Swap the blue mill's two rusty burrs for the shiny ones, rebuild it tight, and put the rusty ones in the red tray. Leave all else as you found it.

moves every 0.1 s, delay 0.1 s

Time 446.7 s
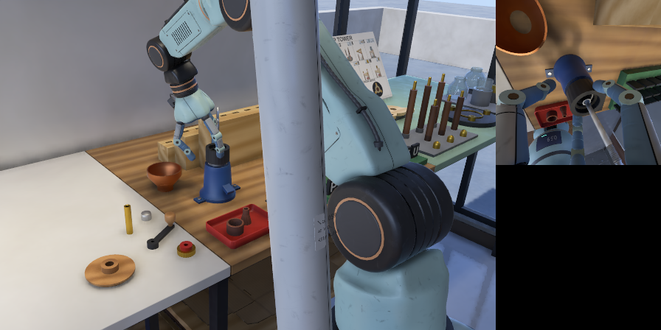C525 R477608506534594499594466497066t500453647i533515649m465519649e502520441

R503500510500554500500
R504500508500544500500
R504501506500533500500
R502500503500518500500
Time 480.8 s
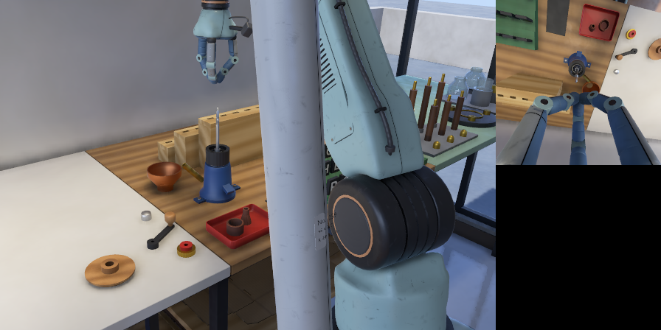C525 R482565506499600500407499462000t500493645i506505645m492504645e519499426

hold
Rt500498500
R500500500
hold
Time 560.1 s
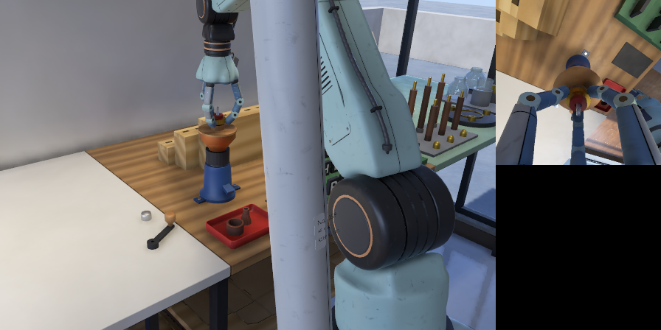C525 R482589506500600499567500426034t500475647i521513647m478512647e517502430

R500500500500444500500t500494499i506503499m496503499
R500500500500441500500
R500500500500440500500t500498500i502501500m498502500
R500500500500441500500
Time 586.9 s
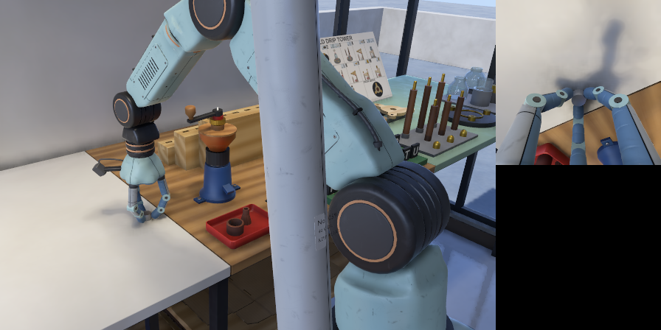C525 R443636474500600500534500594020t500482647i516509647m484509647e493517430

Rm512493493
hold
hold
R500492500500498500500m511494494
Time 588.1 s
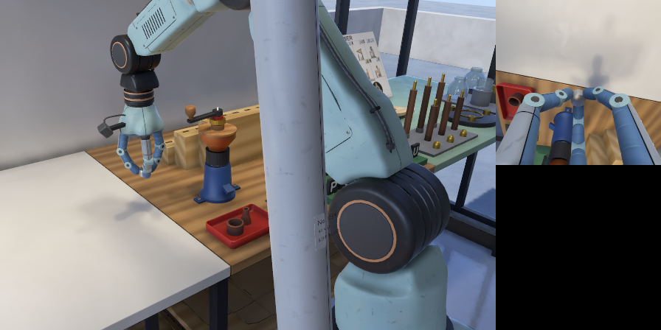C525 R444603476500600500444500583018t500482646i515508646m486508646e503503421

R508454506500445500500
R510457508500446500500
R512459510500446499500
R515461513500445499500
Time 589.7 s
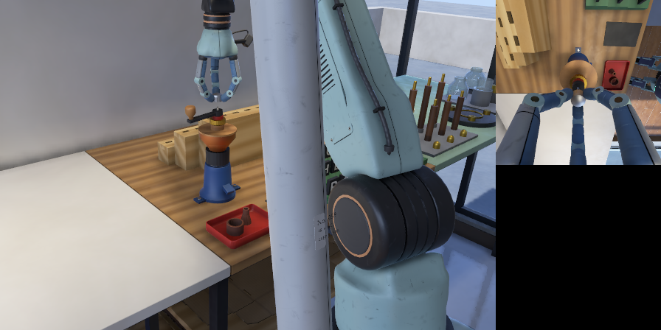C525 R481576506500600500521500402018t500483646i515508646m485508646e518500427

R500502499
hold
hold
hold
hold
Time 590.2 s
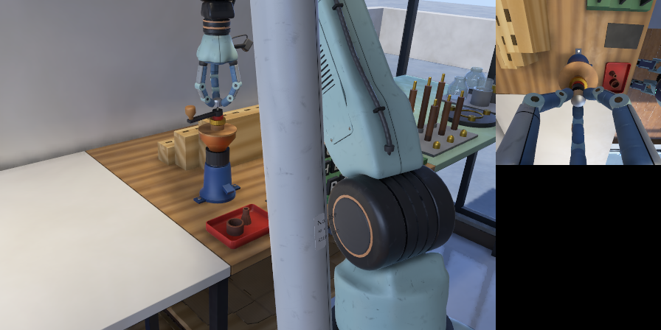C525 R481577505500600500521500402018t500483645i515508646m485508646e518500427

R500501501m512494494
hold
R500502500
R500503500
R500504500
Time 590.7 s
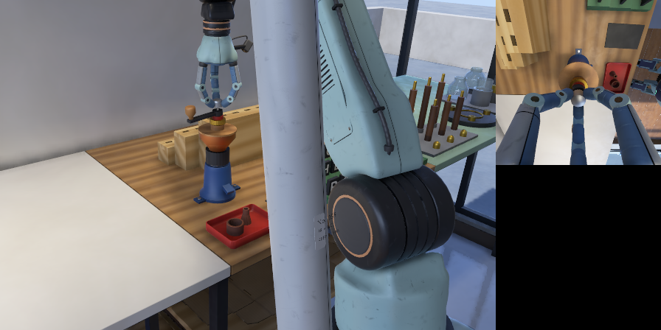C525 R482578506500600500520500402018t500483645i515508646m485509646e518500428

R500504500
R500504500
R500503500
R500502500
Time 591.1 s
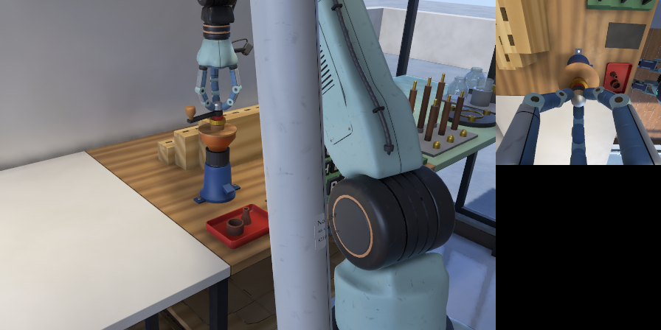C525 R482580506500600500520500402018t500483645i515508646m486509646e518501428

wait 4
R500502500500525501500
R500502500500550501500
R500502500500559500500t500509496m510492494
R500502500500561500500
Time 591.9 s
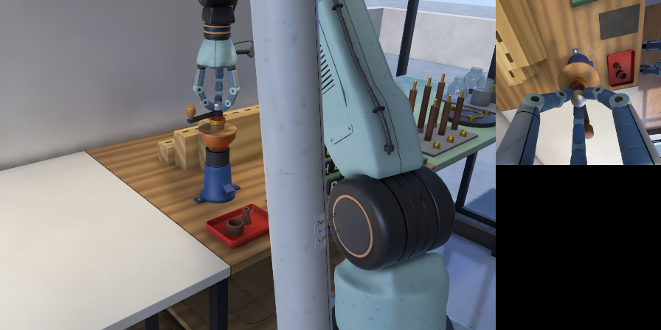C525 R481580506499600500475500403018t500483645i516508646m486509646e518501428

R500502500500561500500
R500502500500561500500
R500502500500562500500
R500502500500561500500
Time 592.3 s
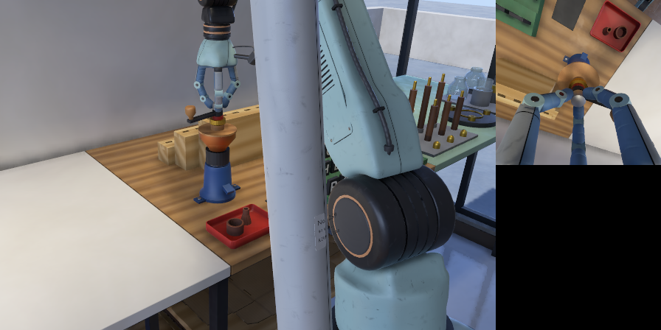C525 R481580506500600501409500460018t500483645i516508646m486508646e518501428

R500502500500561500500
R500502500500561500500
R499502500500561500500i487495494m509492495
R499502500500560500500
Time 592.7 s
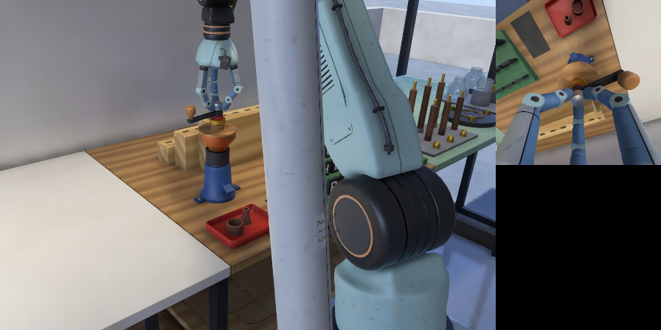C525 R482580506500600500411500547018t500483645i515508646m486508646e518501428

R500502500500561500500
R500502500500560500500
R500502500501561500500
R500502500501562500500
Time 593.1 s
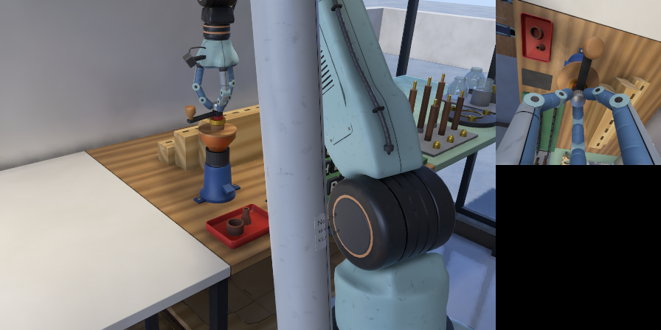C525 R482580506500600500480500598018t500482645i515508646m485508646e518501428

R499502500500562500500
R499502500500561500500
R500502500500561500500i489493494m511493494
R500502500500561500500
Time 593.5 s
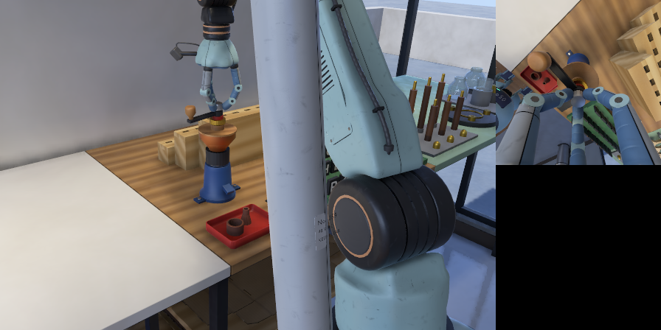C525 R482580506501600500565500576018t500483645i514509646m485508646e518501428

R500502500500561500500
R499502500501562500500
R499502500501561500500
R499502500500560500500
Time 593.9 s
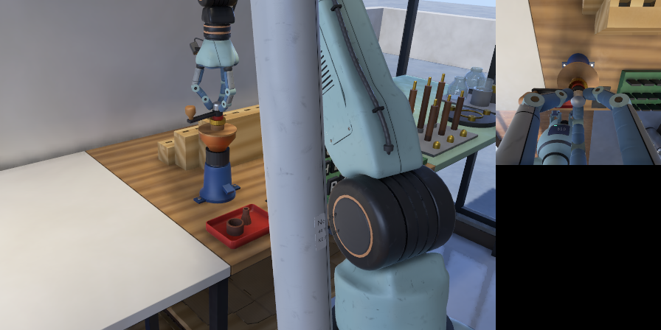C525 R482580506500600500600500497018t500483645i515508646m485508646e518501428

R500502500500562500500
R500502500500557500500
R500502500500537500500
hold
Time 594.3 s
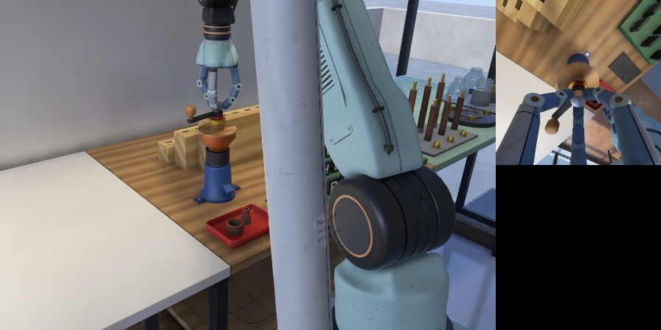C525 R482580506499600500565500424018t500483645i515508646m486508646e518501428

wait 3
R500500500
hold
hold
Ri488495494
Rt500506498i492497497m506495497
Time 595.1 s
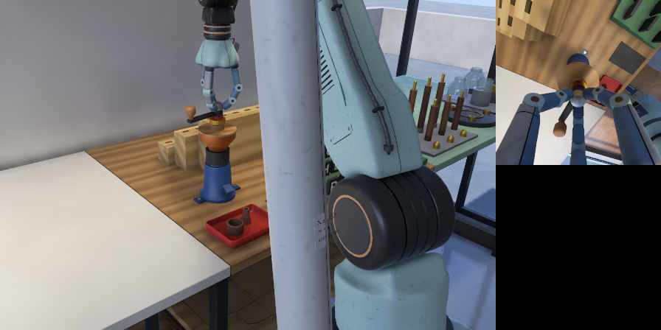C525 R482580506500600499561500421018t500483645i515508646m485508646e518501428

R500502500500499500500t500501500i499499500m501499500
R500502500500490500500t500498500i502501500m499501500
R499502500500468500500t500497500i503501500m497502500
R499502500500450500500
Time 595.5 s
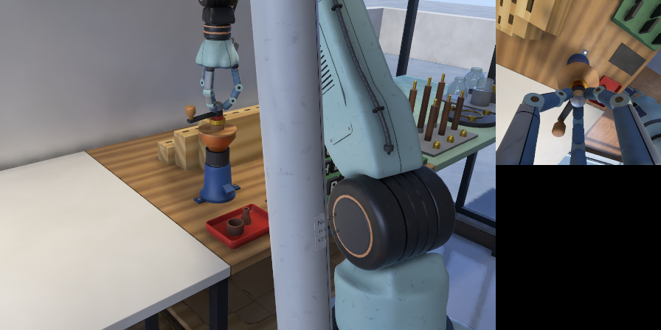C525 R482580505500600500570500429022t500481646i517509646m484509646e518501428

R500500500500442500500
R501500500500440500500
R500500500500440500500
R500500500499439500500t500499500i501502500m499501500
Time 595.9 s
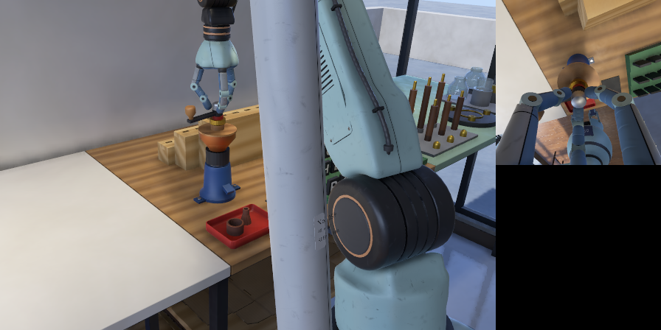C525 R482581505500600500600500506025t500479646i518509646m482510646e518501428

R500500500499440500500t500498500i502502500m498501500
R500500501500441500500
R500500500500439500500t500498501
R500500500500440500500
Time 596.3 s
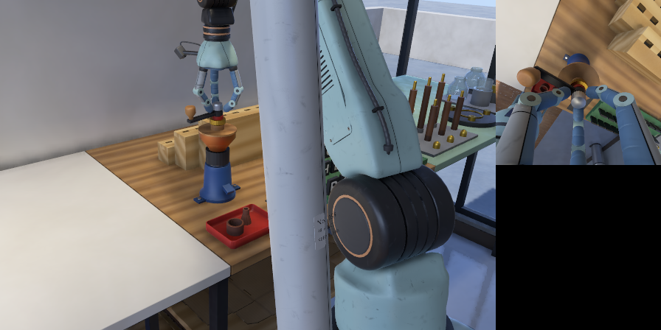C525 R482581506500600500557500582029t500477646i520511646m480511646e518501428

R500500500499441500500
R500500500499439500500
R500500500500440500500
R500500500500440500500
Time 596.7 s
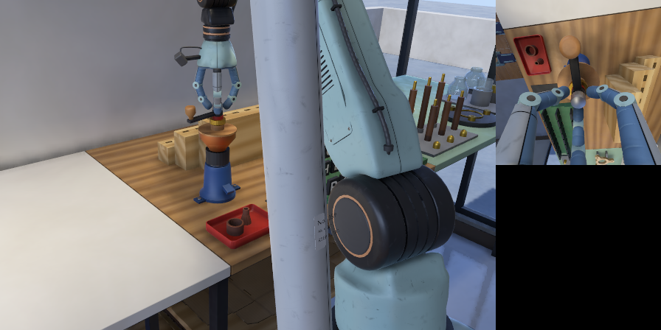C525 R482581506500600500471500596030t500476647i520511646m480511646e518501428

R500500500500440500500
R500500500499439500500
R500500500499440500500
R500500500500439500500
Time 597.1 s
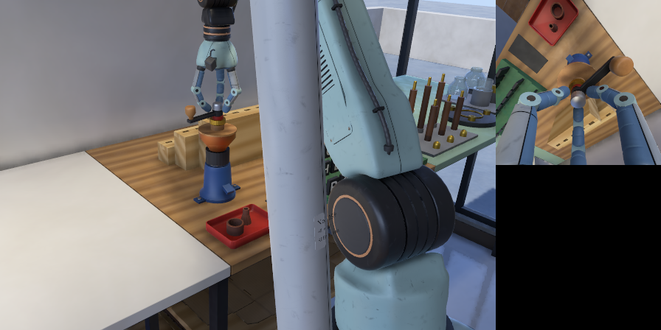C525 R482580506500600500407500537030t500476647i520511646m480511646e518501428

R500500500500440500500
R500500500500440500500
R500500500500439500500
R500500500500439500500
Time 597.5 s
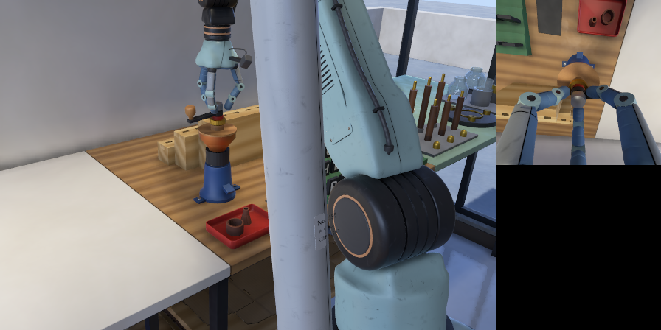C525 R482581506499600500413500451030t500476647i520511646m480511646e518501428

R500500500500440500500
R500500500500439500500
R500500500500441500500
R500500500500450500500
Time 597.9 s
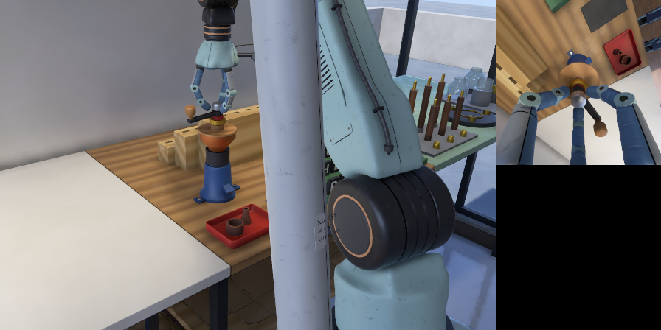C525 R482580506499600500485500401030t500476647i520511646m480511646e518501428

R500500500500472500500
hold
hold
hold
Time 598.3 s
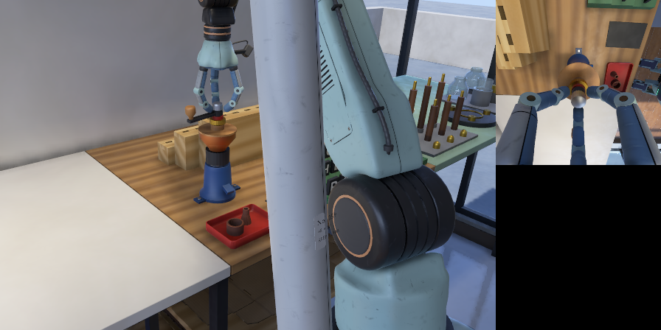C525 R482580506499600500520500402030t500476647i520511646m480511646e518501428

hold
R500500500500501499500t500505500i496498501m503498501
R500500500500502499500
R500500500500503500500t500505500i496498500m504498500
R500500500500507500500t500505500i494497500m505497500
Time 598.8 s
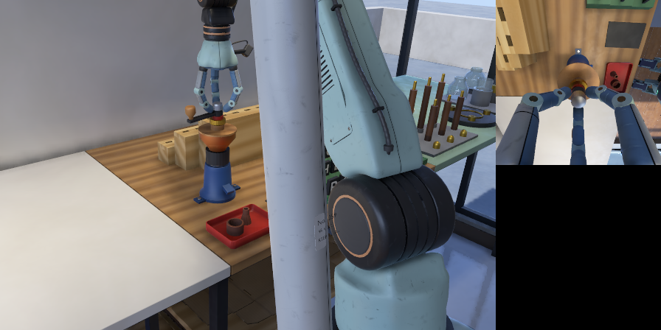C525 R482580506500600500519500402024t500481647i517510647m482510647e518501428

R500500500500524500500t500506500m505497500
R500500500500544500500t500502499i497498499m503499499
R500501500500556500500t500506497i491496495m507495496
R500501500501560500500t500510494i486493491m512492492
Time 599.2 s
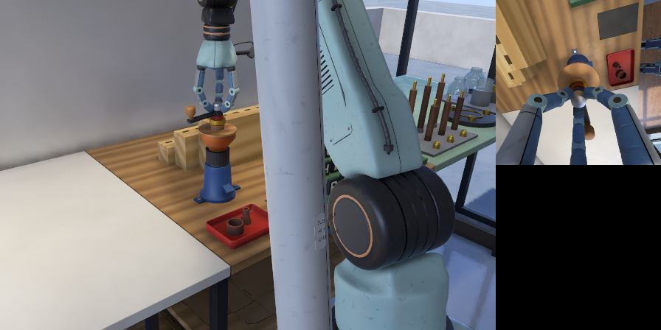C525 R482580506500600500473500404020t500482647i516508648m485510647e518501428

R500500500501560500500t500512494i485493491m513491492
R500500500500559500500t500511495
R500499500500561500500
R500499500500560500500
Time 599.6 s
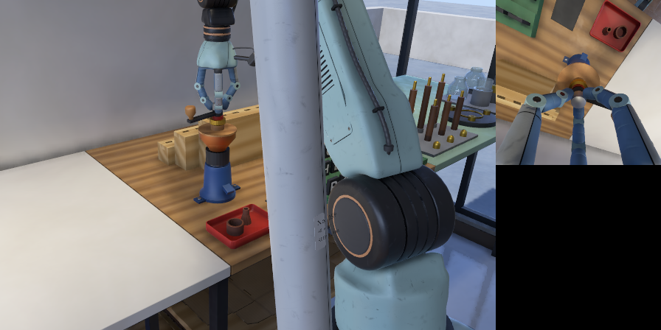C525 R482581506500600500408500460018t500483646i515508646m486509646e518501428

R500499500501560500500m512491493
R500499500501560500500
R499499500500560500500
R500499500500559500500
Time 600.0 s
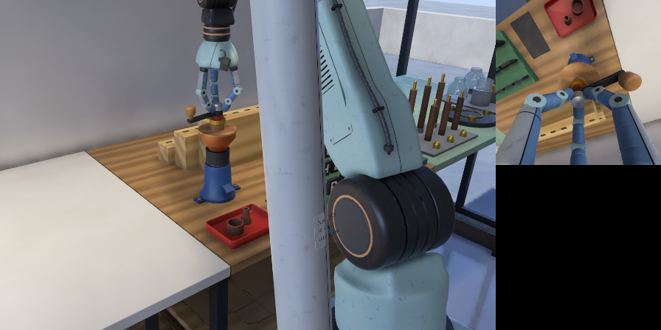C525 R482581506500600500412500548018t500483647i515508646m486509646e518501428

R500499500500560500500
R500499500501561500500
R500499500501561500500i486494493
R500499500501560501500
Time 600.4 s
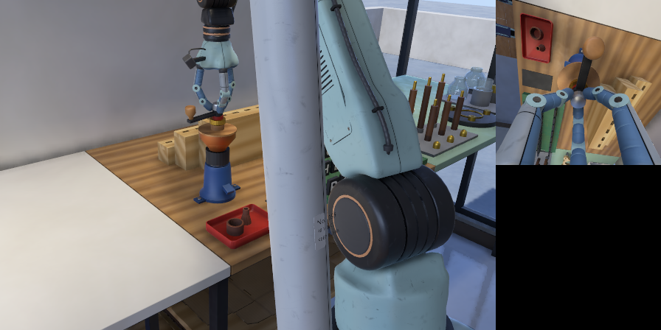C525 R482581506501600500482500598018t500483647i515508646m485508646e518501428

R500499500501560501500
R500499500500560500500
R500499500500561500500
R500499500501560500500
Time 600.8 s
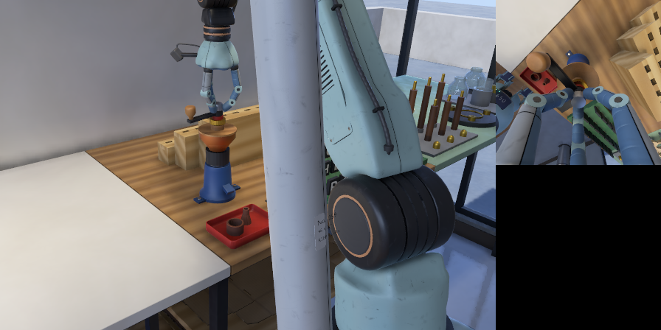C525 R482581506500600500565500576018t500483647i515508646m485508646e518501428

R500499500501561500500
R500499500500560500500
R500499500500559500500
R500499500501560500500
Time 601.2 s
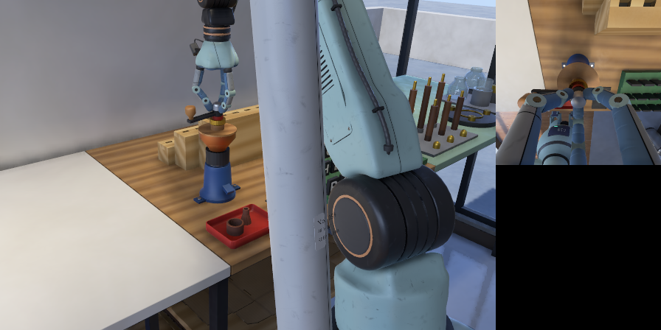C525 R482581506500600500600500496018t500483647i515508646m485508646e518501428

R500499500501560500500
R500499500500557500500
R500499500500536500500
R500499500500513500500
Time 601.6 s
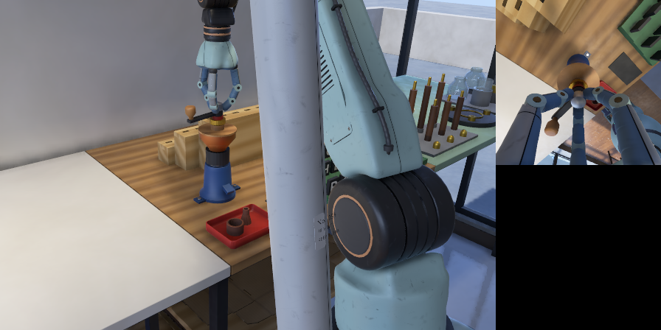C525 R482581506500600500564500423018t500483647i515508646m485509646e518501428

Rt500509496i488495495m510492494
Rt500507497i490496496m508493495
hold
hold
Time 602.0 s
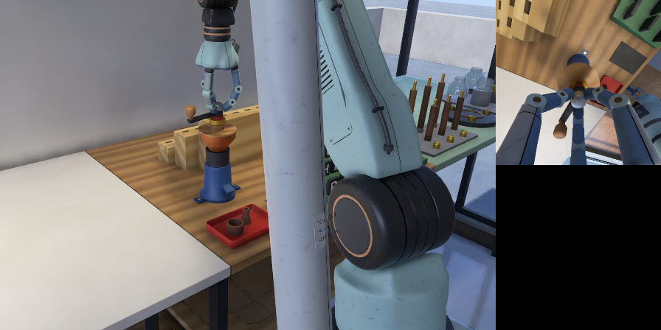C525 R482581506500600500560500420018t500483647i515509647m485509647e518501428

Rm509493495
Rt500506497i492497496m507495496
R500499500500499500500t500502499i497499499m502498499
R500499500500494500500t500499500i501501500m499500500
R500499500500474500500t500497500i503502500m497501500
R500500500500454500500t500495500i504502500m496502500
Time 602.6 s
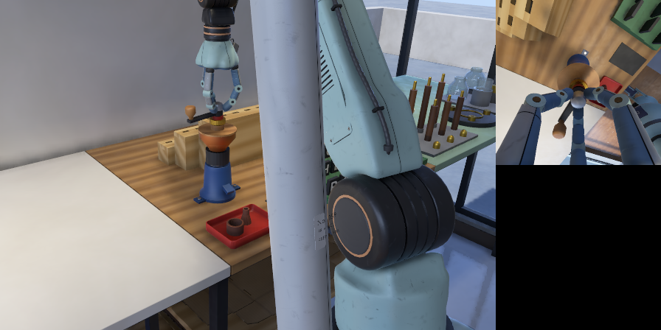C525 R482581506500600500567500426021t500482647i516510647m483509647e518501428

R500500499500444500500t500495500i505502500m496503500
R500500499500441500500i503501500m498502500
R500500500500441500500
R500501501499440500500
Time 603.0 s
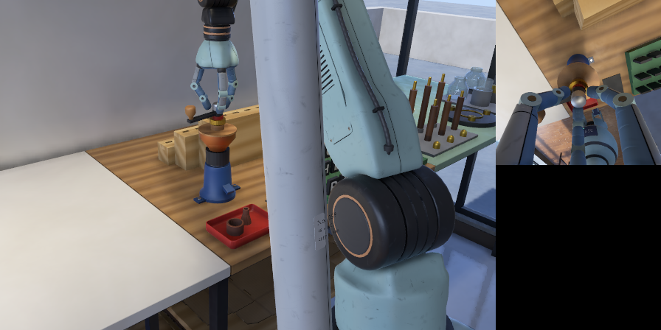C525 R482580505500600500600500500031t500476647i521512647m480511647e518501428

R500500500499440500500
R500500500500441500500
R500500500500440500500
R500500500500439500500
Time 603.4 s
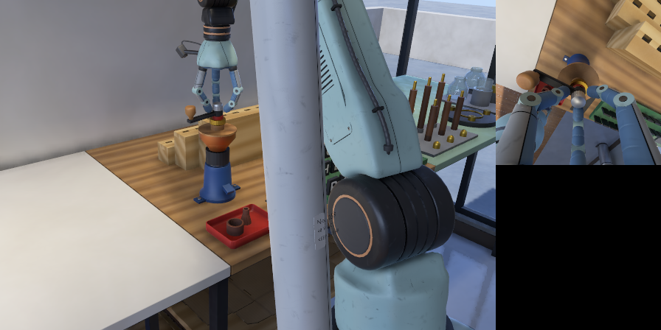C525 R482580506500600500563500578031t500476647i521512647m480512647e518501428

R500500500500439500500
R500500500500440500500
R500500500499439500500
R500500500499441499500
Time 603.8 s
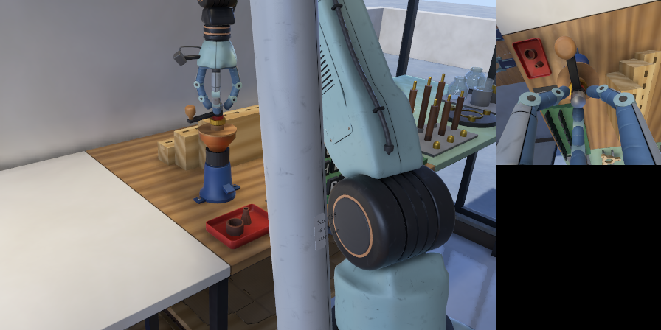C525 R482580506500600500477500597031t500476647i521512647m480512647e518501428

R500500500500440500500
R500500500500439500500
R500500500500440500500
R500500500499440500500
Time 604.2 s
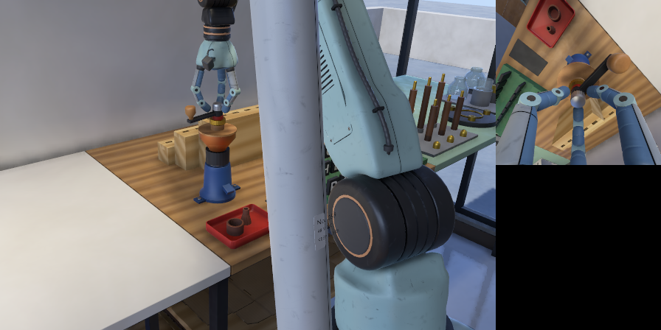C525 R482580506500600500410500543031t500476647i521512647m480512647e518501428

R500500500499440500500
R500500500500440500500
R500500500500440500500
R500500500500440500500
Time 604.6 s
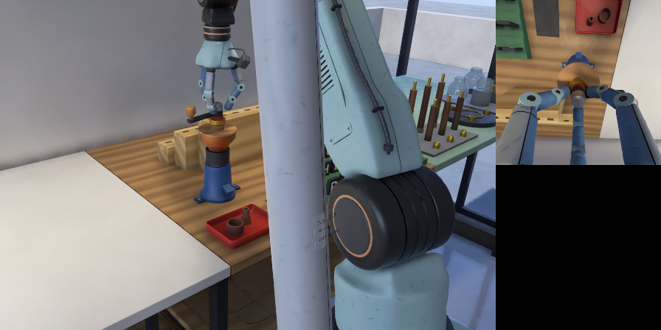C525 R482580506500600500410500457031t500476647i521512647m480512647e518501428

R500500500500439500500
R500500500500439500500
R500500500500439500500
R500500500500444500500
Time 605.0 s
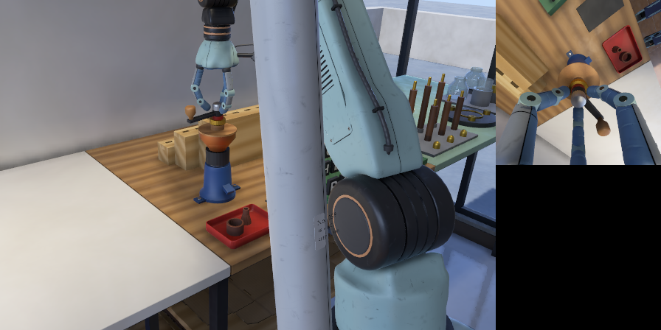C525 R482581506500600500478500403031t500476647i521512647m480512647e518501428

R500500500500464500500
hold
hold
hold
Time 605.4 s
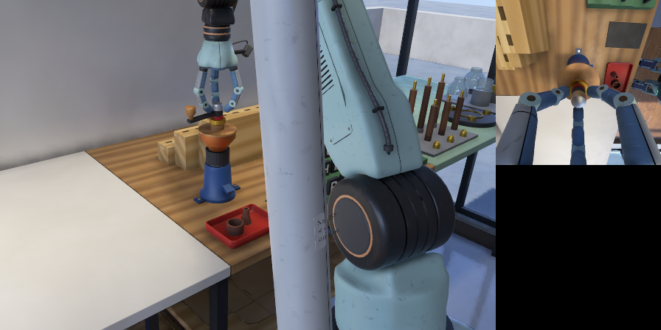C525 R482581506500600500520500402031t500476647i521512647m480512647e518501428

hold
R500500500500501500500t500506500i495497500m505497500
R500500500500502500500
R500500500500503500500t500506500i495497500m505497500
R500500500500506500500t500506500i494497500m505497500
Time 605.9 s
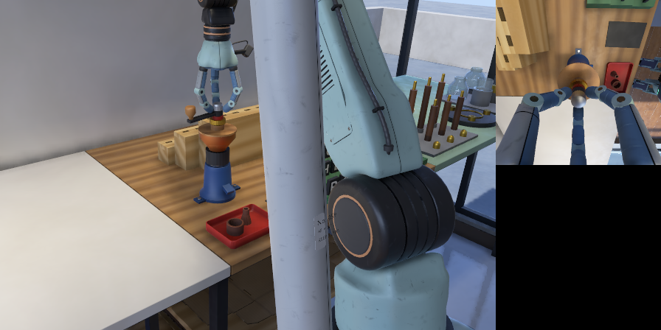C525 R482581506500600500518500402022t500481647i517510647m483509647e518501428

R500500500500524500500t500502499i498499499m502499499
R500500500500544500500t500505497i493496496m507496496
R500500500500556500500t500509495i487493493m512493493
R500500500500558500500t500512494i484492491m514491492
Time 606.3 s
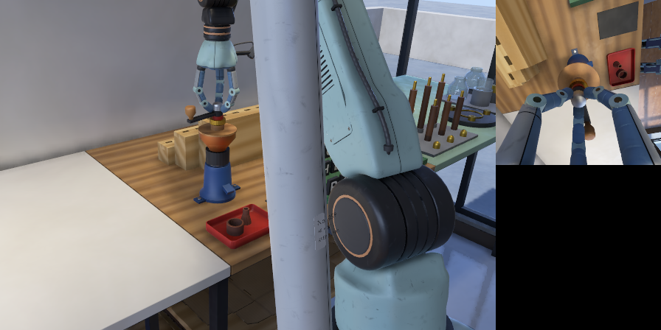C525 R482581506500600500473500404019t500483647i516508647m485509647e518501428

R500500500500560500500t500511495
R500499500500560500500i485493492
R500499500500561500500m512491493
R500499500501560500500
